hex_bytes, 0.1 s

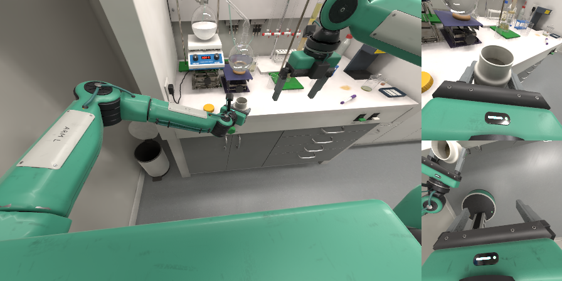R 265 269 387, 0 100 0, 100 0 10, 110. L 147 444 536, 53 27 81, 84 -1 -55, 66. Camera 1429, 0 80 61, 100 0 0

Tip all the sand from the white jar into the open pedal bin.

8008008008008008000007927876D98757FB7DE7DF
